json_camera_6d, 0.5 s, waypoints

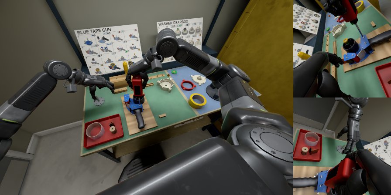R -43 -54 478, -2 67 74, -98 -15 11, 35, tips 11 20 124, 23 69 125, 7 71 125, -10 43 56, -22 42 51. L -236 -16 552, 0 63 78, -84 42 -34, 84, tips 15 3 125, 24 -97 126, 6 -97 125, -10 -40 66, -21 -39 60. Base. Head -22 51. Camera 577, 0 -63 -78
{"right": {"position": [-0.043, -0.054, 0.478], "rotation": [-0.184, 0.727, -0.661, -0.983, -0.148, 0.110], "gripper": 0.035, "thumb": [0.011, 0.020, 0.124], "index": [0.023, 0.069, 0.125], "middle": [0.007, 0.071, 0.125], "ring": [-0.010, 0.043, 0.056], "little": [-0.022, 0.042, 0.051]}, "left": {"position": [-0.236, -0.016, 0.552], "rotation": [0.546, 0.654, -0.524, -0.838, 0.424, -0.344], "gripper": 0.084, "thumb": [0.015, 0.003, 0.125], "index": [0.024, -0.097, 0.126], "middle": [0.006, -0.097, 0.125], "ring": [-0.010, -0.040, 0.066], "little": [-0.021, -0.039, 0.060]}, "base": [0.000, 0.000, 0.000], "head": [-0.388, 0.885]}

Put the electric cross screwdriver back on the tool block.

{"right": {"position": [-0.043, -0.061, 0.470], "rotation": [-0.186, 0.726, -0.662, -0.982, -0.150, 0.112], "gripper": 0.019, "thumb": [0.020, 0.071, 0.099], "index": [0.021, 0.043, 0.116], "middle": [0.005, 0.047, 0.115], "ring": [-0.010, 0.043, 0.055], "little": [-0.021, 0.042, 0.051]}, "left": {"position": [-0.236, -0.016, 0.552], "rotation": [0.546, 0.654, -0.523, -0.838, 0.426, -0.341], "gripper": 0.084, "thumb": [0.015, 0.003, 0.125], "index": [0.024, -0.097, 0.126], "middle": [0.006, -0.097, 0.125], "ring": [-0.011, -0.040, 0.066], "little": [-0.021, -0.039, 0.060]}, "base": [0.000, 0.000, 0.000], "head": [-0.387, 0.885]}
